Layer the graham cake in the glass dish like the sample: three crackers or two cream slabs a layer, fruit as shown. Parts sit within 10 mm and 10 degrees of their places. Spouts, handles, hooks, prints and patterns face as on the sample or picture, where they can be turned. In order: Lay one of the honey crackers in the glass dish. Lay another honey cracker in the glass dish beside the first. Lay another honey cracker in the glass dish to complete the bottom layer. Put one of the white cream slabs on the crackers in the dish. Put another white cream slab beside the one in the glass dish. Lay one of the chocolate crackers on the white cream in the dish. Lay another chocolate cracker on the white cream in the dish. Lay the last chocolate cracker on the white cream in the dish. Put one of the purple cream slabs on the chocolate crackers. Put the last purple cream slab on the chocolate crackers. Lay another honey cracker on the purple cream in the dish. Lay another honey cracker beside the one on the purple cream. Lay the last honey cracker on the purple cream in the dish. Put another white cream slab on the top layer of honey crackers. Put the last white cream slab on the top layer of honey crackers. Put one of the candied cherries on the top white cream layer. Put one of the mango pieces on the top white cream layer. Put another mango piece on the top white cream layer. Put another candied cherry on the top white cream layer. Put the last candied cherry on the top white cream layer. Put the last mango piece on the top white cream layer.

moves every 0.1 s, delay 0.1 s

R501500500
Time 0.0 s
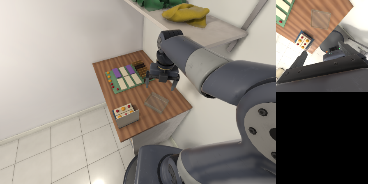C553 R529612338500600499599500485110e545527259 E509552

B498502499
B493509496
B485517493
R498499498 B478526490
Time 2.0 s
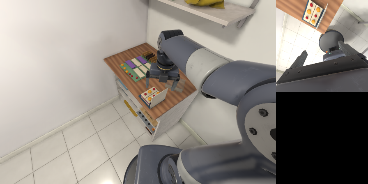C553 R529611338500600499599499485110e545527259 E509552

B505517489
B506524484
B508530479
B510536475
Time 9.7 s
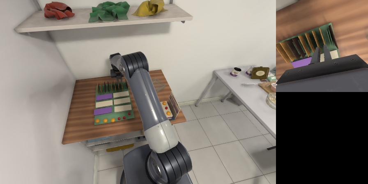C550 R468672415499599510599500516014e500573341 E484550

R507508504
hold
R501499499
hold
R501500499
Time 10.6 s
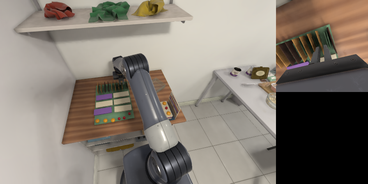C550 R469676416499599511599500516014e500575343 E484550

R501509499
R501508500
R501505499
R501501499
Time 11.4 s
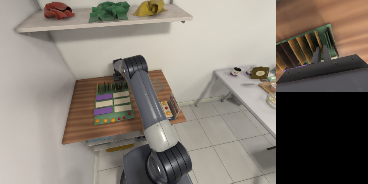C550 R469681416499599511599499516007e500578344 E484550

hold
hold
hold
hold
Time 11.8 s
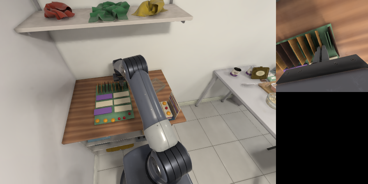C550 R469681416499599511599499517003e500577344 E484550

hold
hold
R501485499
R502471499500500500500
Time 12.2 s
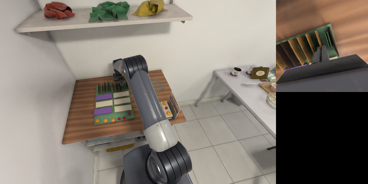C550 R469679416499599510599499517004e500576343 E484550

R508465500501498499500
R519469500501496497500
R540482502503492493500
R558495504505487490500
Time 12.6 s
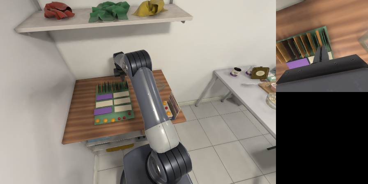C550 R478667417503599513597494524003e504568340 E484550

R567501504505485488500
R568501504506484488500
R567501504506484487500
R568500504506485487500
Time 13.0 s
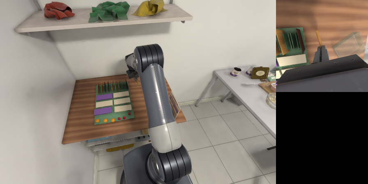C550 R507667419516596524586475544003e515562338 E484550

R568501505505486488500
R566502504504488490500
R564502503503491492500
R562503503503494495500
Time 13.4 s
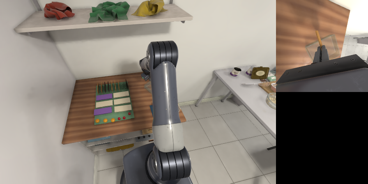C550 R536668421524591533572460557003e527559338 E484550

R550503502
R535503501
R518501500
hold
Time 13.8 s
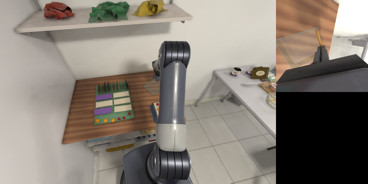C550 R551670422525590535570458558003e534559338 E484550

R500499499500500499500
hold
hold
hold
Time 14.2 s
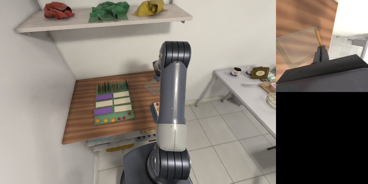C550 R552670422526590535569458558003e535560338 E484550

hold
hold
R499499499
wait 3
R497506500
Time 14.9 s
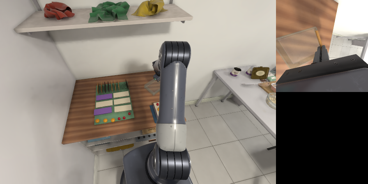C550 R551670422526590535569458558003e534560338 E484550

R494514500
R496519500
R499521499
R500518499
